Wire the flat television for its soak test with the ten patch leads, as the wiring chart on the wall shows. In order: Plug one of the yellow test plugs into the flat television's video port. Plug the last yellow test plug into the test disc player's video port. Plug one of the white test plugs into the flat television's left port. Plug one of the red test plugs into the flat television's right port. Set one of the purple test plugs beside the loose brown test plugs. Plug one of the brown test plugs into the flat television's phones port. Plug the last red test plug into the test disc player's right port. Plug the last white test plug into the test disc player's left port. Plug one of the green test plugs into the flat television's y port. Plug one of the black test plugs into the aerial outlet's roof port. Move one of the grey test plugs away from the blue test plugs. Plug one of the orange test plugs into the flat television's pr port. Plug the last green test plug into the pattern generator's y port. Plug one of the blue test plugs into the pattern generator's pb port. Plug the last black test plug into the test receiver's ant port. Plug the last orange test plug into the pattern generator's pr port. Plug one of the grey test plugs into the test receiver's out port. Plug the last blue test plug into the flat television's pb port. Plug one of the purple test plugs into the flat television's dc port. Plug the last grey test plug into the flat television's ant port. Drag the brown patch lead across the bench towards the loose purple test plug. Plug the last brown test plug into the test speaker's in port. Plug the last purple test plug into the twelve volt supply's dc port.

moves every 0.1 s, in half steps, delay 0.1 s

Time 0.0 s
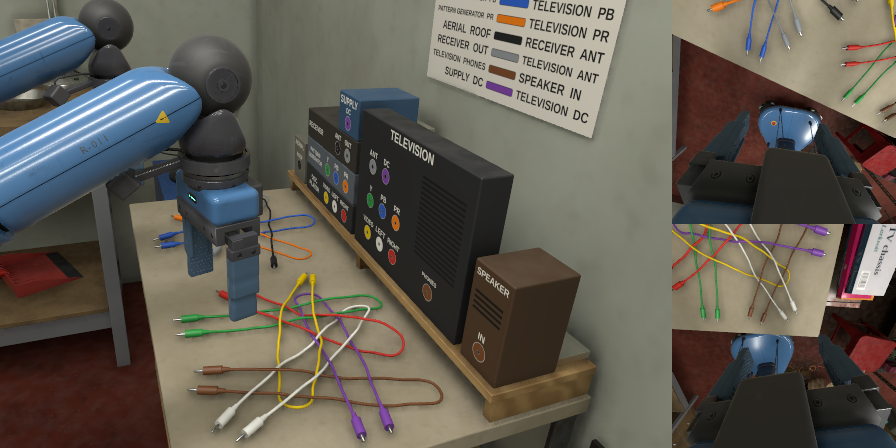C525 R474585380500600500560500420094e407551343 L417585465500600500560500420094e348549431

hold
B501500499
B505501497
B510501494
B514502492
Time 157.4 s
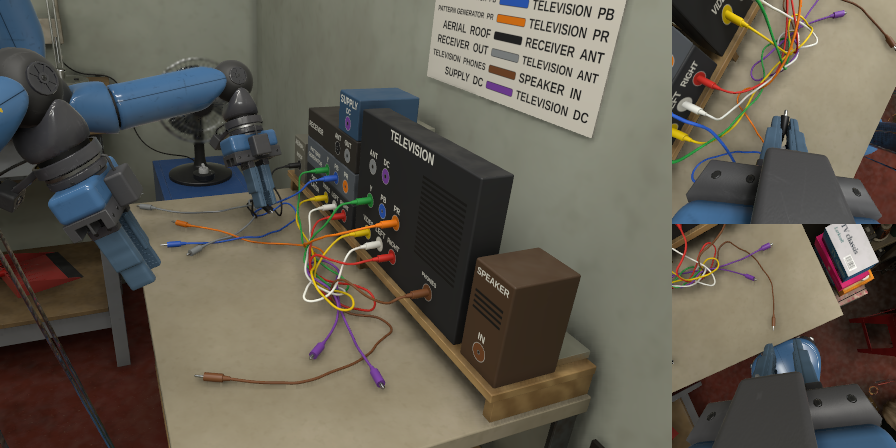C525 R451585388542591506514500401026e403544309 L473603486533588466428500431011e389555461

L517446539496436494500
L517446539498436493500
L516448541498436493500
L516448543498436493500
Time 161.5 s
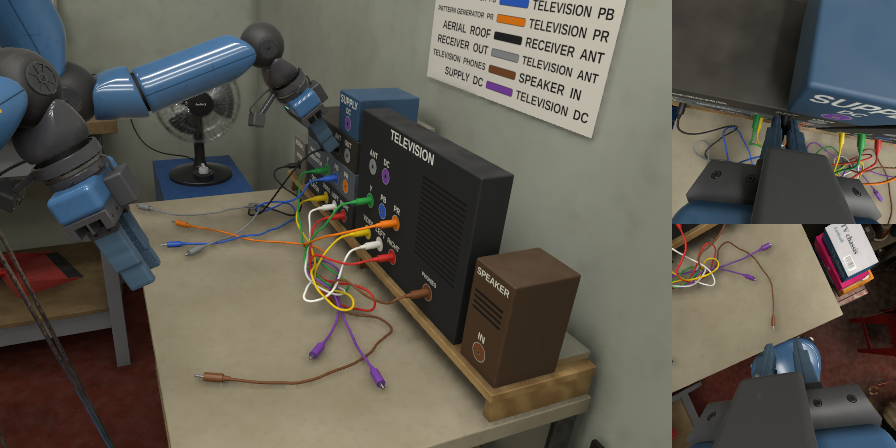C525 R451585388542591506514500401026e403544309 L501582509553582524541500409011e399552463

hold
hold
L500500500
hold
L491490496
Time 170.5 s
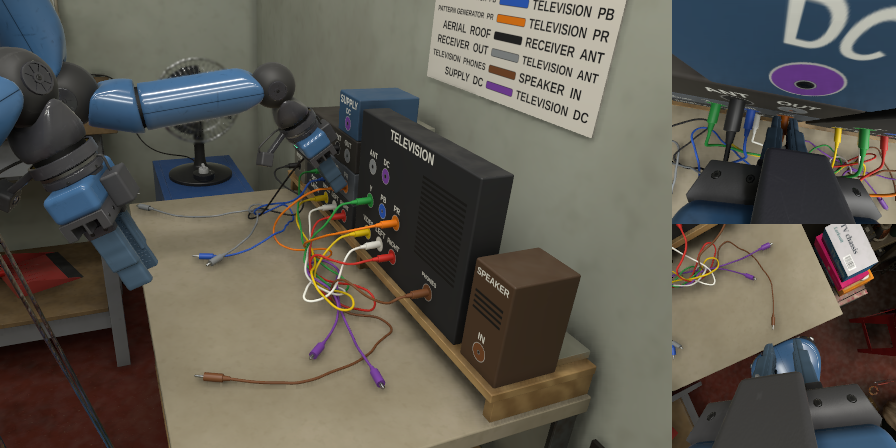C525 R450585387542591506514500401026e403544309 L506598498551583522539500408011e401552460

L502500501501500496500
hold
hold
hold
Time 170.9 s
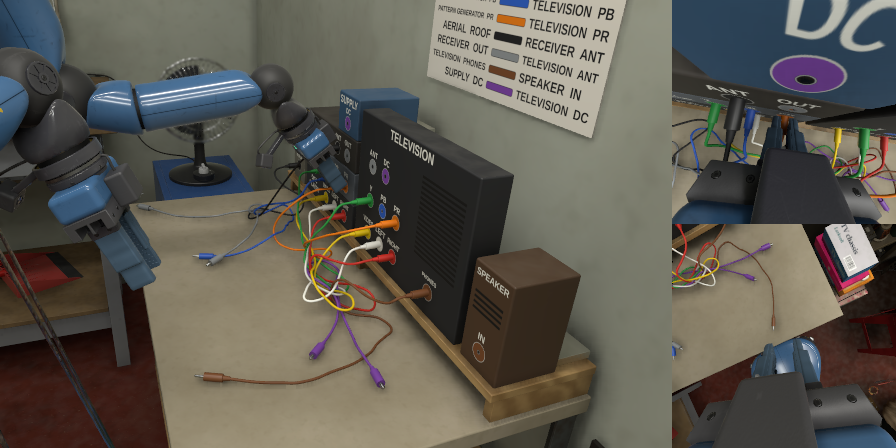C525 R451585388542591506514500401026e403544309 L506598498552582522539500408011e399552460

hold
hold
L504500500500500500511
hold
hold
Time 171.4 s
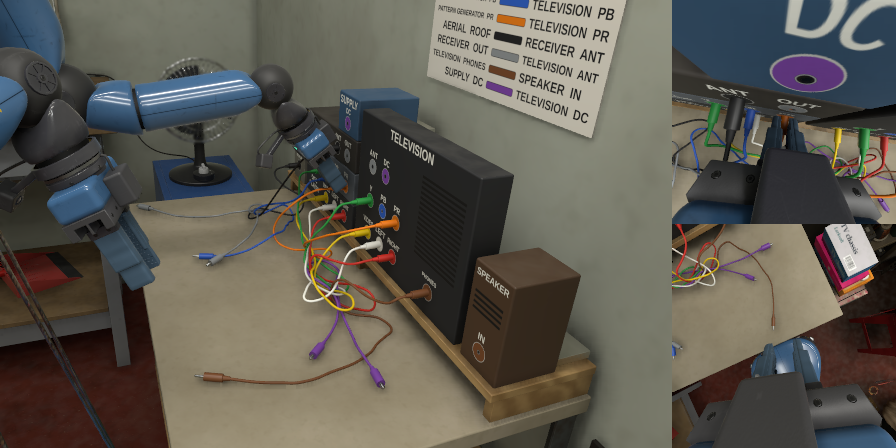C525 R451585388542591506514500401026e403544309 L506598498552582522540500408011e399552460

hold
hold
L500500500
L493490497
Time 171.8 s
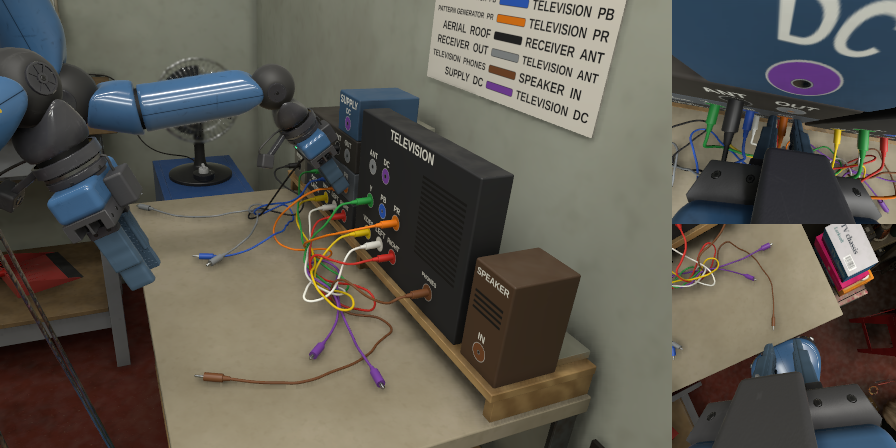C525 R451585388542591506514500401026e403544309 L506598498552582522539500408021e400552460

L476474491
L456462481500506500505
L435458473500516500500
L432464470499532502500
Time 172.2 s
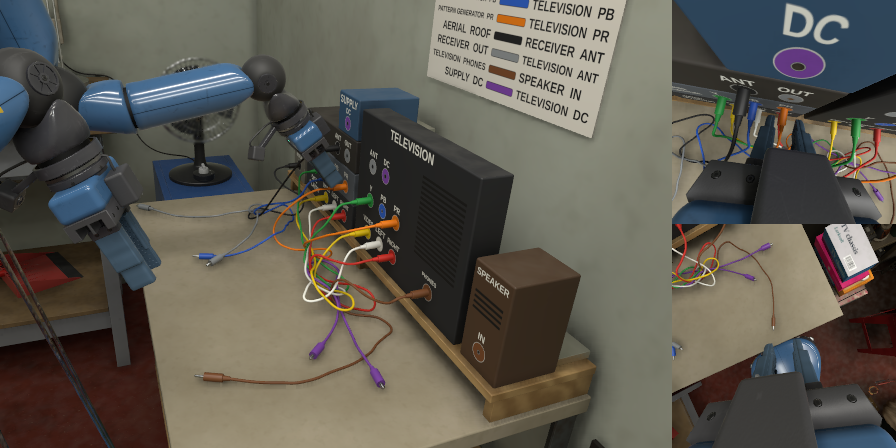C525 R451585388542591506514500401026e403544309 L501593496553582521538500407027e395554458

L448478474500552506500
L461490479499566508500
L464498482499572508500
L462504481500572506500
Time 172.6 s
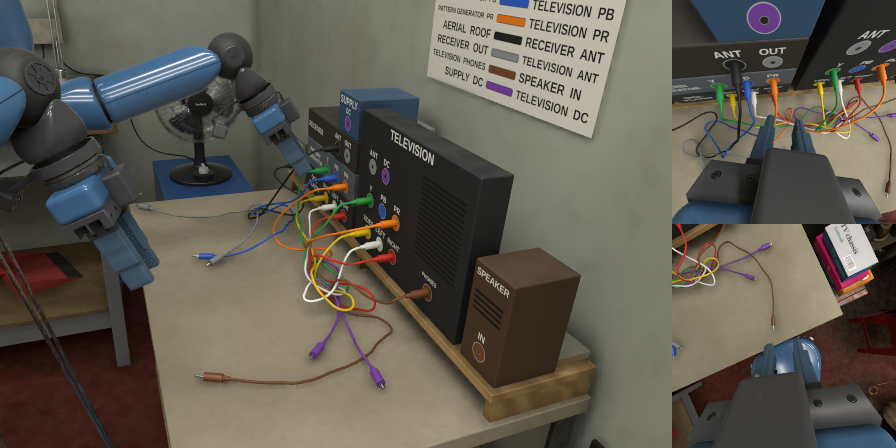C525 R451585388542591506514500401026e403544309 L489587490554584502503500400027e386555457

L462508481502570507500
L460514482502570507500
L457524483502572505500
L457532483504570506500
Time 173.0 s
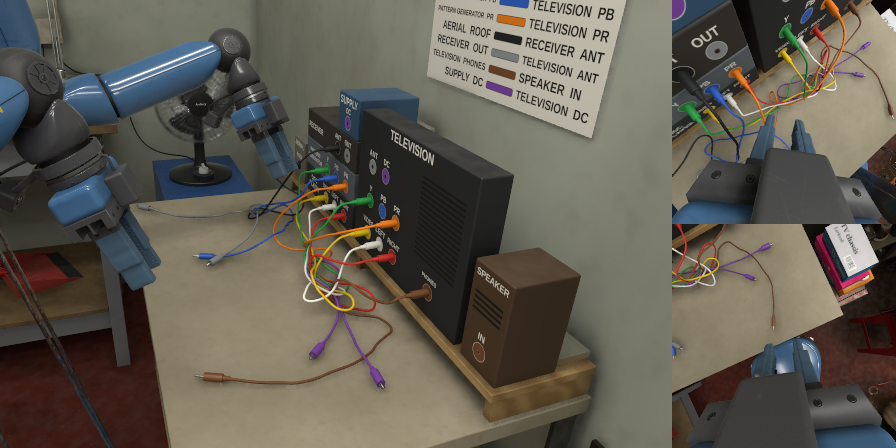C525 R451585388542591506514500401026e403544309 L481589486543587476451500413027e388555460

L456536485506570507500
L456540485505570504500
L456540487505570504500
L455540489507570503500
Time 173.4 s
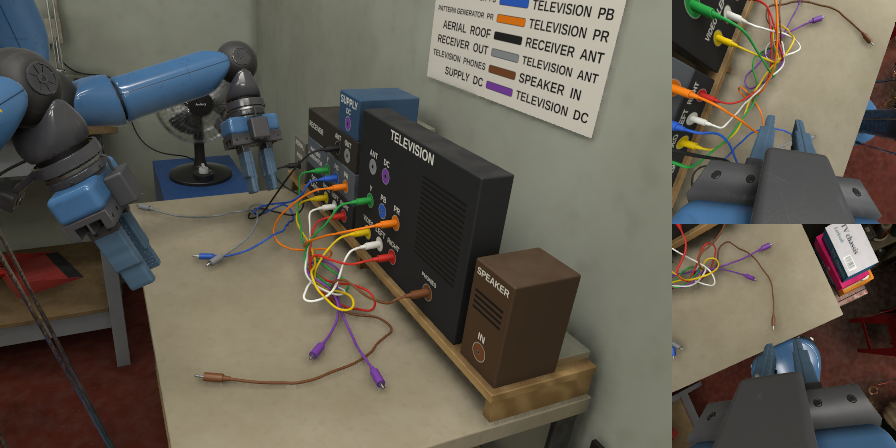C525 R451585388542591506514500401026e403544309 L471597482522589460413500451027e391554462

L458540488508570501500
L457540490506570500500
L456538492506570500500
L458538492507570498500
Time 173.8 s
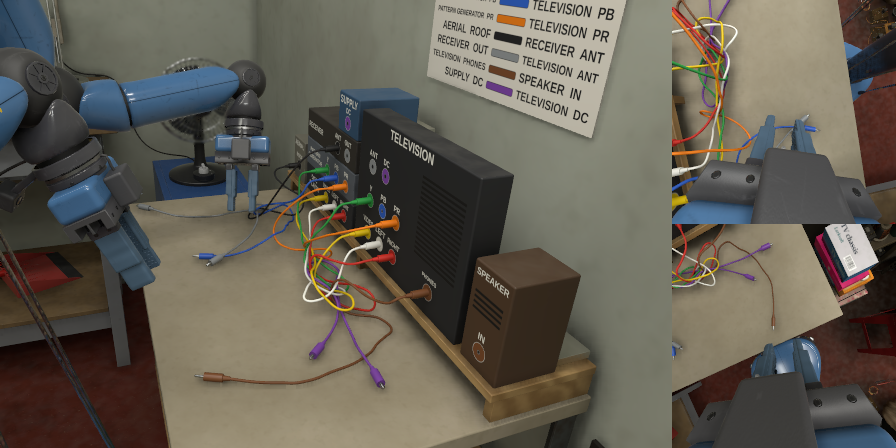C525 R451585388542591506514500401026e403544309 L461607480499591459400500502027e393554463

L460540493508570497500
L464536495507562498500
L470528495505548498500
L480518497503534497500
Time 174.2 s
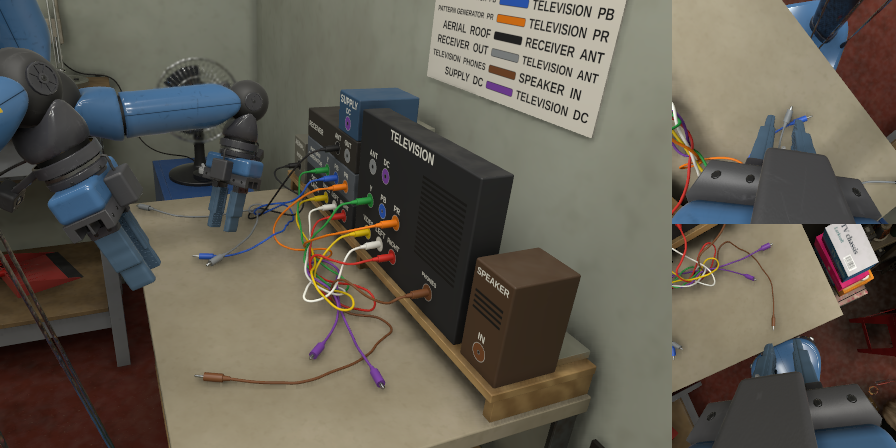C525 R451585388542591506514500401026e403544309 L452615479481593469414500551027e392554461

hold
hold
hold
L500500500
hold
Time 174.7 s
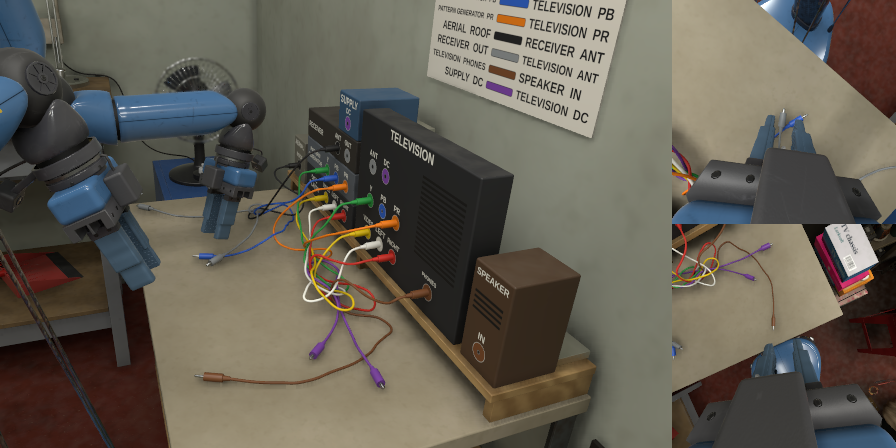C525 R451585388542591506514500401026e403544309 L450617478478594474423500563027e391554459

hold
L487514484491498507492
L477532472482496514500
L483548478478498517500
L496554494481498516500
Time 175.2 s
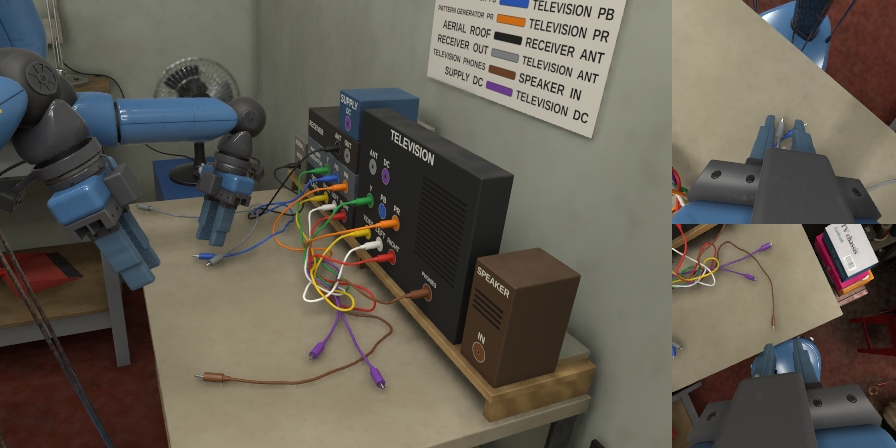C525 R451585388542591506514500401026e403544309 L447621475474591467422500562027e392554460

L507540509487498510500
L513520516
L514506518
L514500518
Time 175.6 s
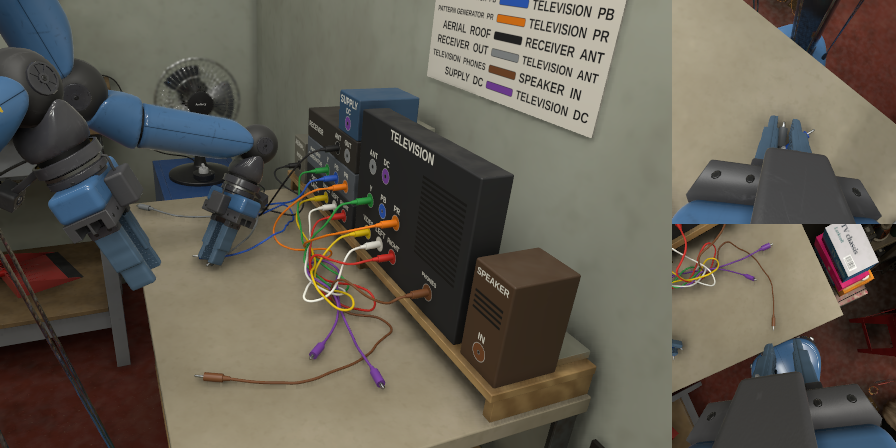C525 R451585388542591506514500401026e403544309 L448630476467584457421500562019e401551466

L510500513
hold
hold
hold
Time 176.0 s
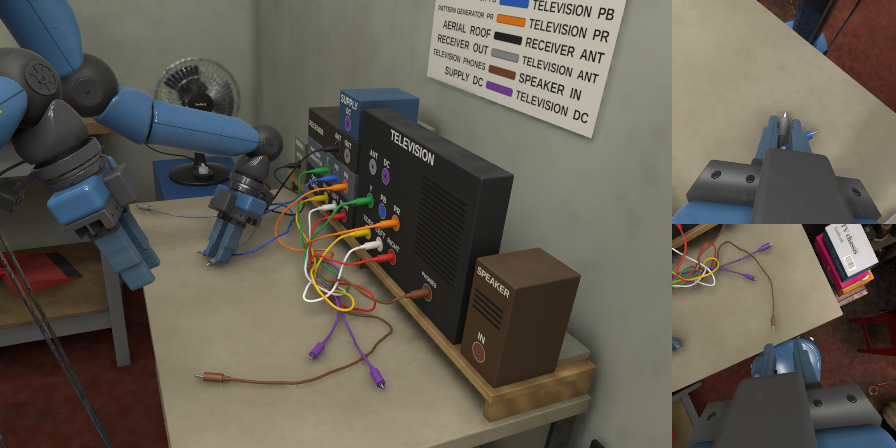C525 R451585388542591506514500401026e403544309 L450630478467584458421500562019e404549468

hold
L500500500497500501500
L500502500
hold
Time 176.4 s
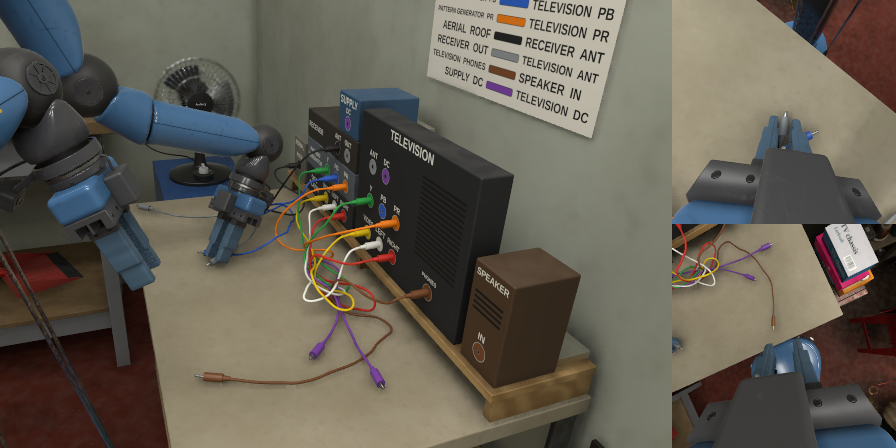C525 R451585388542591506514500401026e403544309 L450630478467584457421500562019e405549468

L501502503500500500481
hold
hold
hold
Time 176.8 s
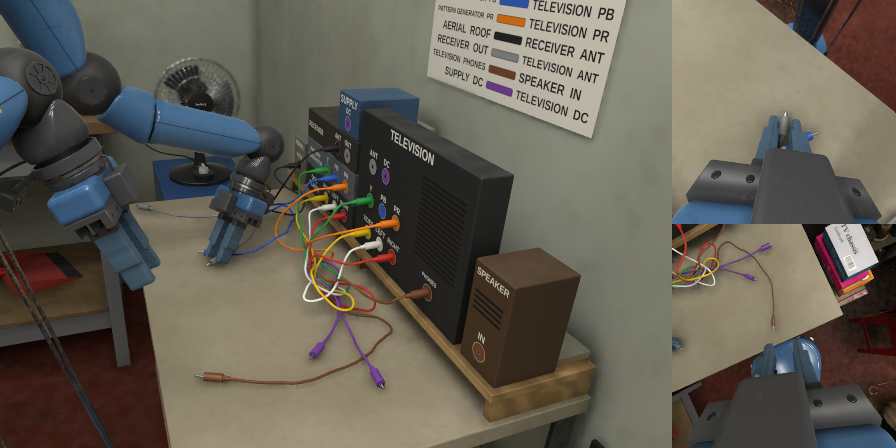C525 R451585388542591506514500401026e403544309 L450630478467584457421500561018e405549469

hold
hold
L500496500503500499500
L500476500509500493500
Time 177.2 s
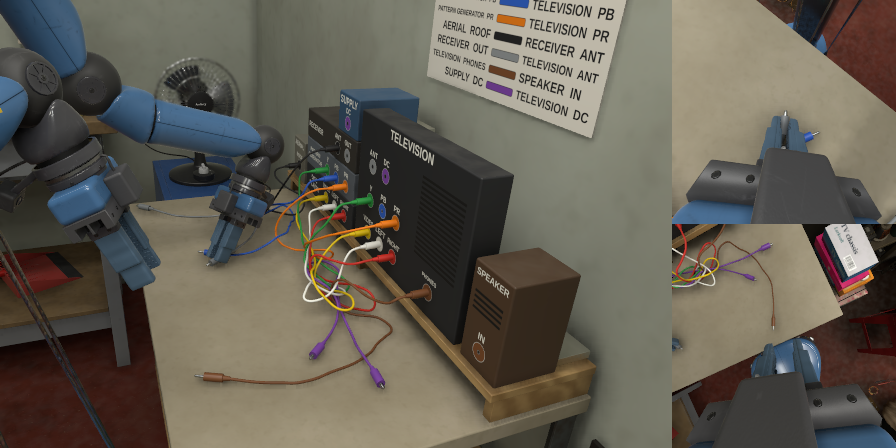C525 R451585388542591506514500401026e403544309 L450630479467584457421500561011e405549469

L503454499518496488500
L509438499518476488500
L518432503514456492500
L525440507505442498500
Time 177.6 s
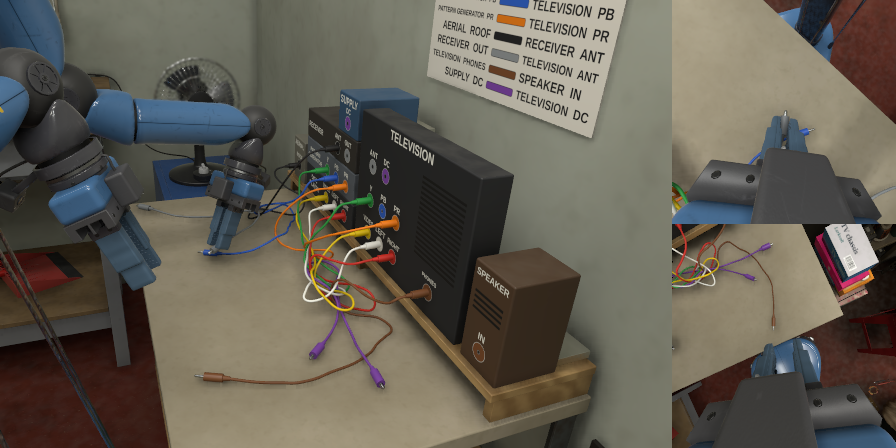C525 R451585388542591506514500401026e403544309 L451621479476590464417500555011e396553463

L532452510497432501500
L535460514493430502500
L535460514491430501500
L535458514492430499500
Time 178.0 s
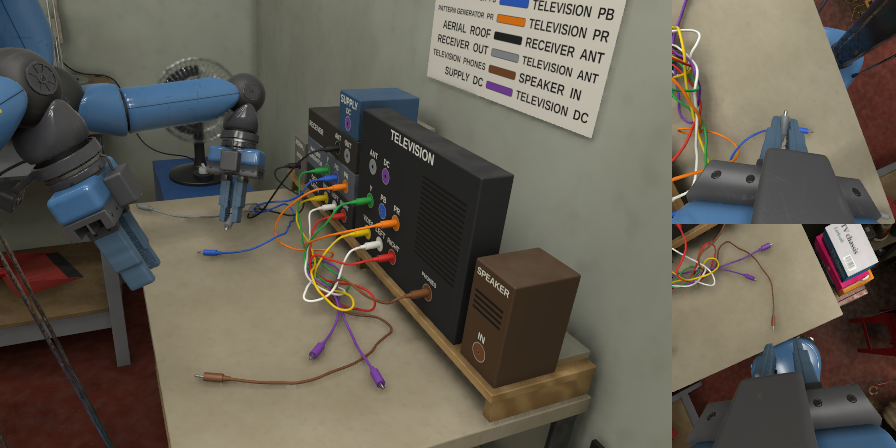C525 R451585388542591506514500401026e403544309 L458610481496591458400500510011e392554463

L535458514492432499500
L534458513493432497500
L535460516494430498500
L536460518495430496500
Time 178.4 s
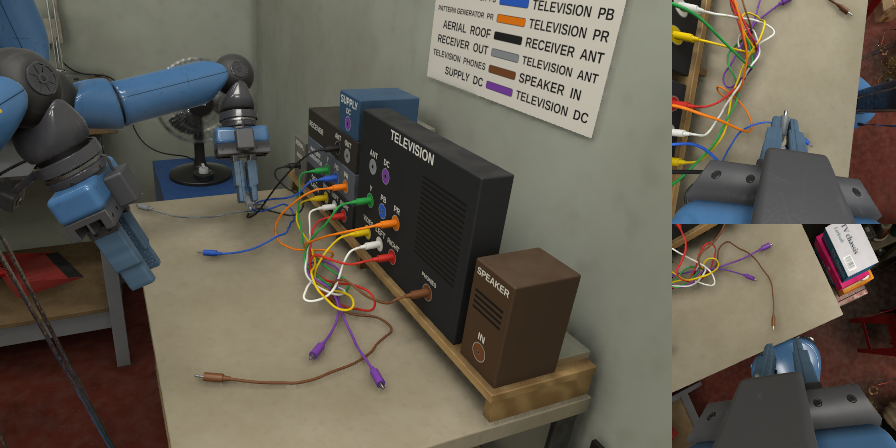C525 R451585388542591506514500401026e403544309 L466601484520588456409500458011e389554463

L536460518494430493500
L535458520494430493500
L533458521496432494500
L533458521498432495500
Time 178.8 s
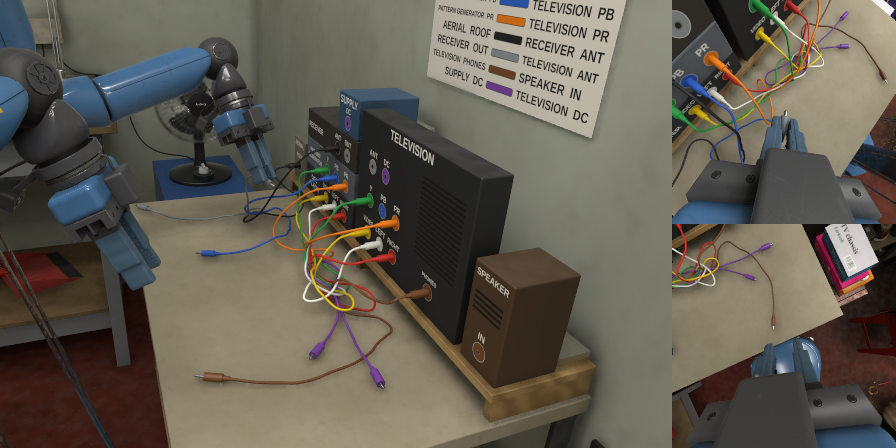C525 R451585388542591506514500401026e403544309 L474592488543585470444500417011e384555459

L533460521498430493500
L532460523498430493500
L529460524498432493500
L536462529501432492500
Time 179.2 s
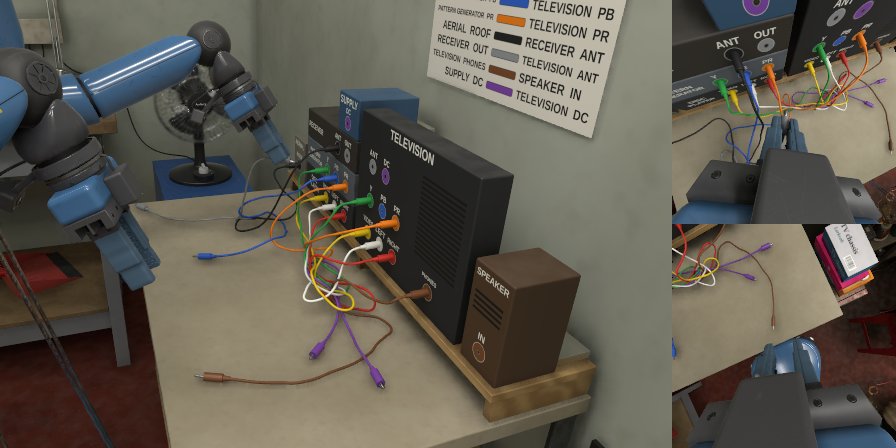C525 R451585388542591506514500401026e403544309 L481583493557582496493500400011e381556456

L545468532503436493500
L549484529501458496500
L547502522501482498500
L531506514500494500500
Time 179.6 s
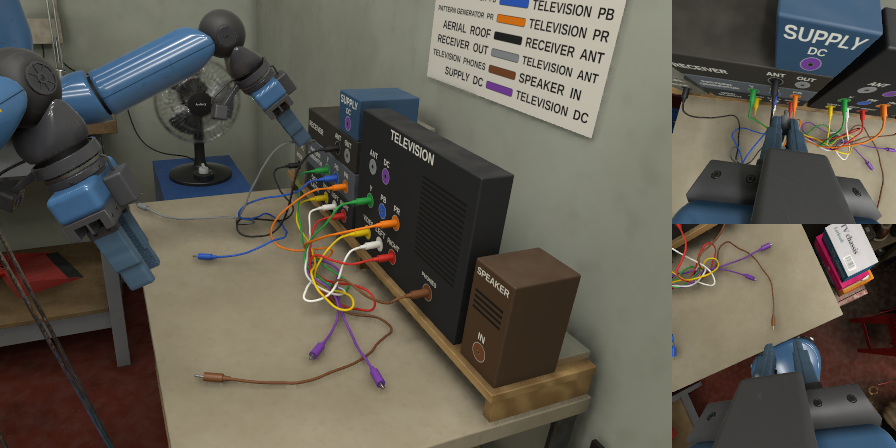C525 R451585388542591506514500401026e403544309 L490576499556580522536500407011e387555457

hold
hold
hold
hold
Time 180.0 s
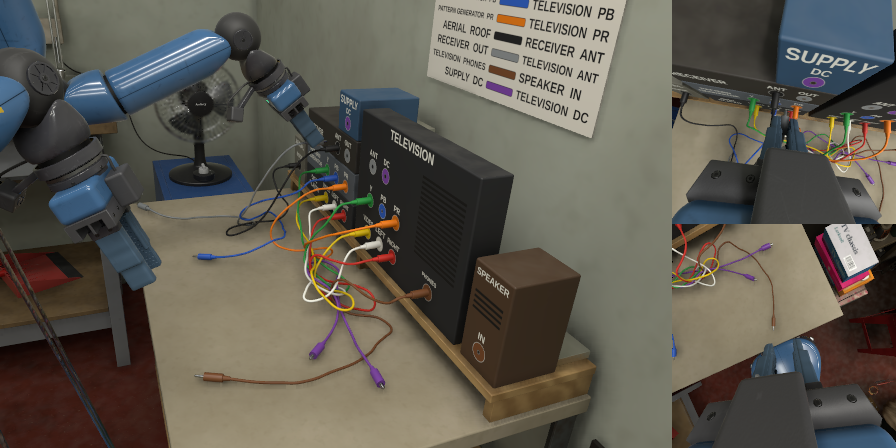C525 R451585388542591506514500401026e403544309 L494577501556580524539500408011e390555458

hold
L514512491501500498500
L529524479
L535524477501502498500
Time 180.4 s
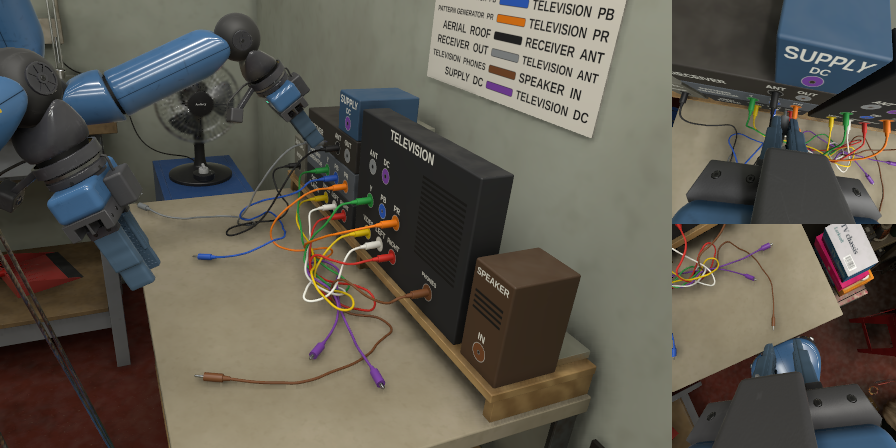C525 R451585388542591506514500401026e403544309 L495578500556579524539500408011e391554458

L532520483
L529512492
L525502503501500498500
L522498509
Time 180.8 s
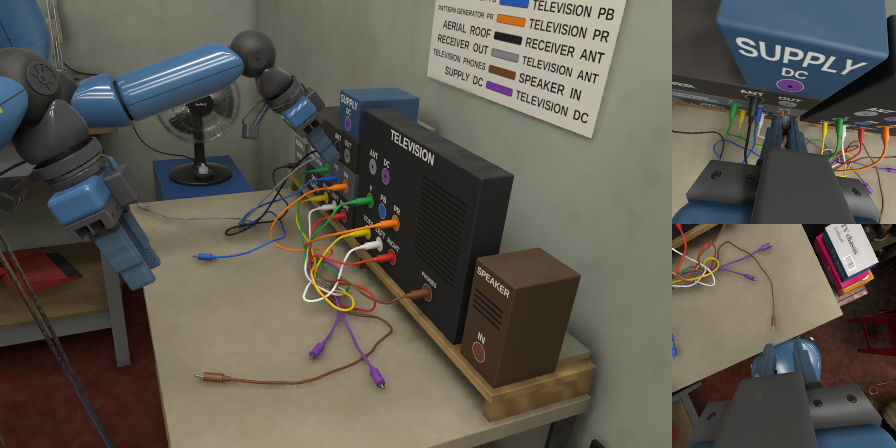C525 R451585388542591506514500401026e403544309 L502583497557579523538500407011e394554458

L522498510
L524498509501500498500
L528496511
L525496512
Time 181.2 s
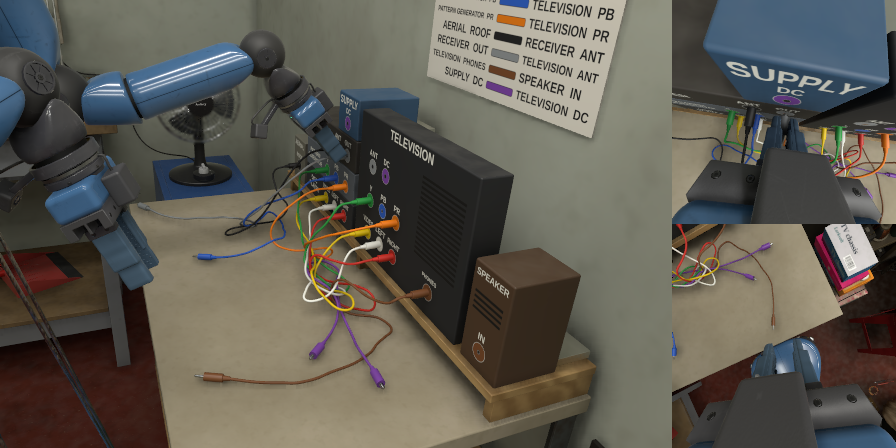C525 R450585388542591506514500401026e403544309 L505583498557579523538500407011e398553460

hold
L511498504
L504500501
L502500501501500496500
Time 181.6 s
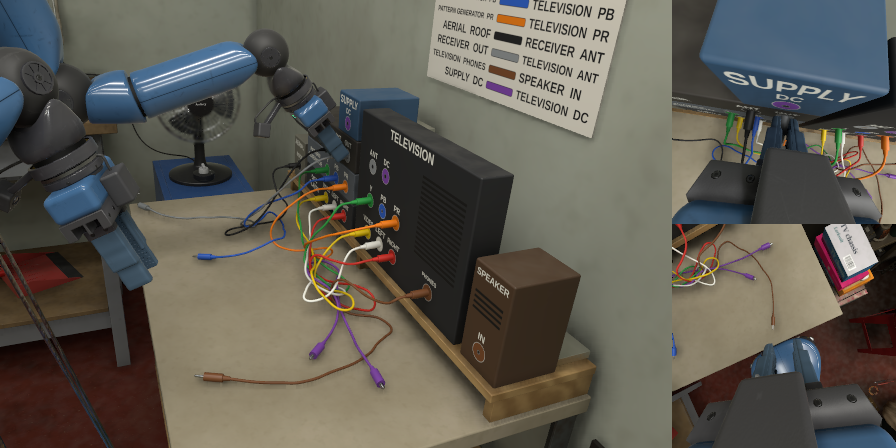C525 R450585387542591506514500401026e403544309 L506583498556579523538500408011e399552460

hold
hold
hold
L504500501500500500511
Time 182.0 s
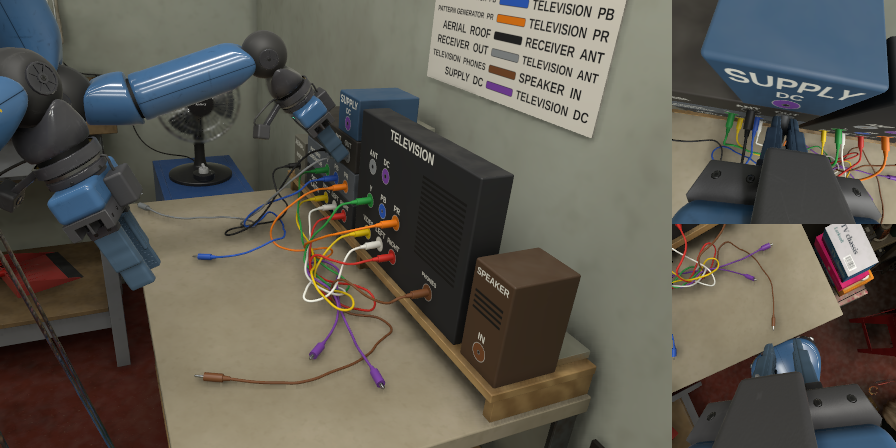C525 R451585388542591506514500401026e403544309 L506583498557578524538500408011e398553460

hold
hold
hold
hold
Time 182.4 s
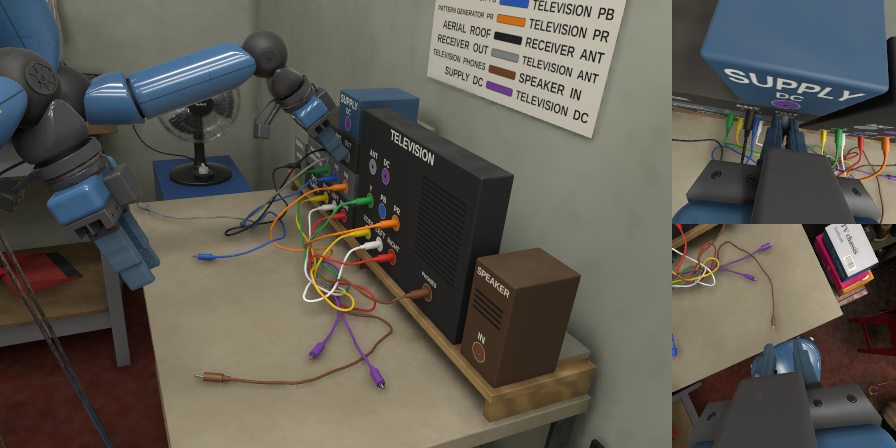C525 R451585388542591506514500401026e403544309 L506583498557579524538500408012e398553460

hold
L491490496
L476472489
L455464483500496500505
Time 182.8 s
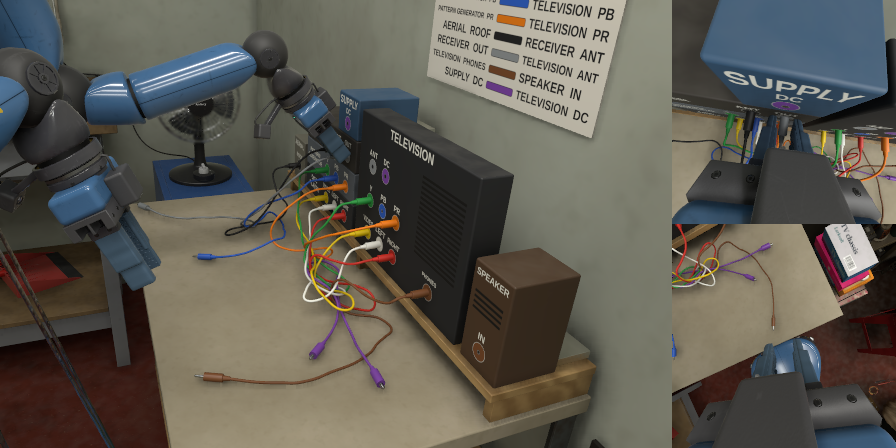C525 R451585388542591506514500401026e403544309 L506582498557579524538500408022e398553459

L432468476499486502500
L428488476497470503500
L439516487496448505500
L450536496495436507500
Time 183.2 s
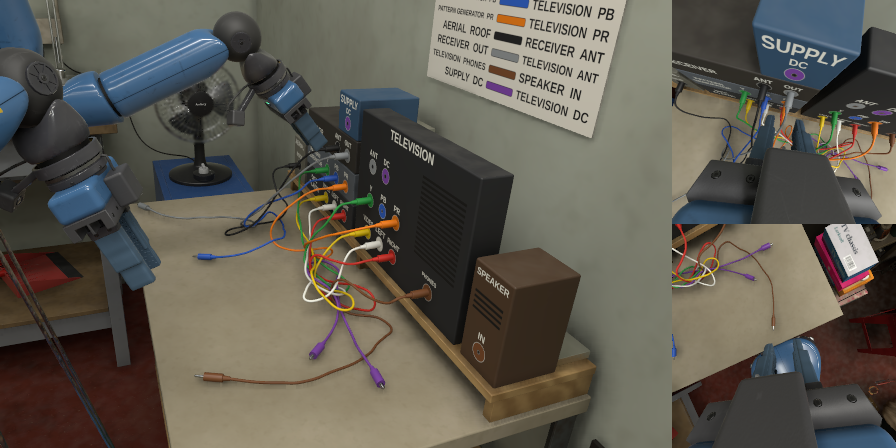C525 R451585388542591506514500401026e403544309 L493576494553579529549500413027e389555456

L454542497493432506500
L452542497493432506500
L451540494493434506500
L450540491492432503500
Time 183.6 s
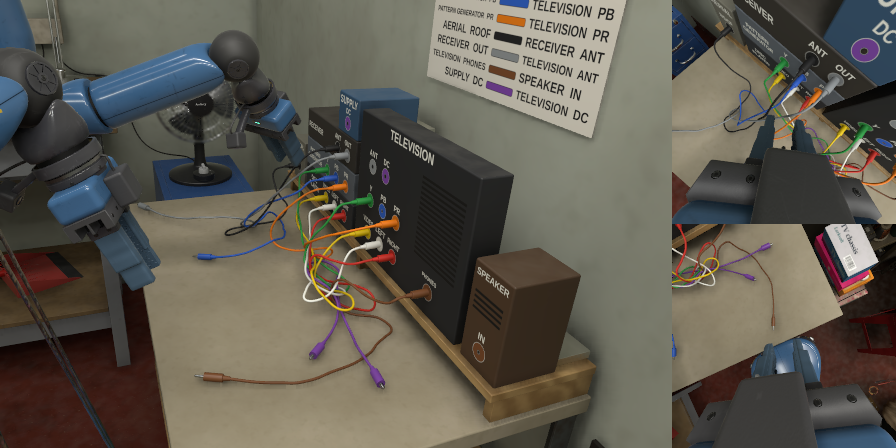C525 R451585388542591506514500401026e403544309 L482585493530583547585500447027e387555454

L449540489490432503500
L449540489490432503500
L451538488491434501500
L454538486492434499500
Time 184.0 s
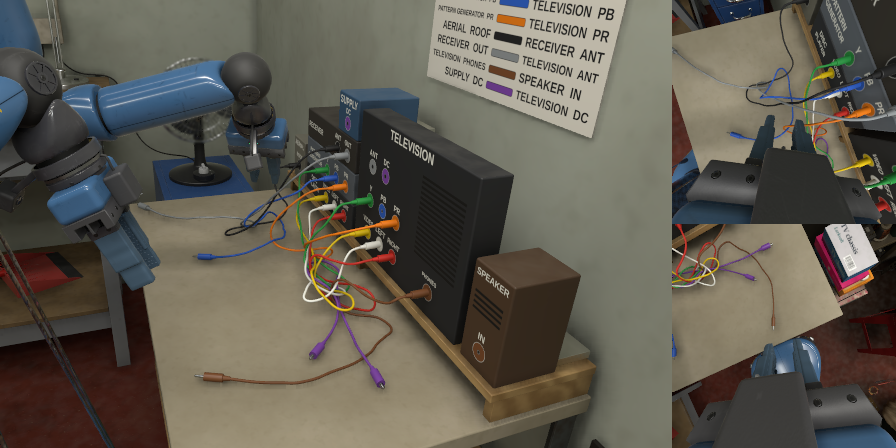C525 R451585388542591506514500401026e403544309 L471594491502586550600500496027e391555453

L454540486492432499500
L452540486490432498500
L452538486491434496500
L454538485493434495500
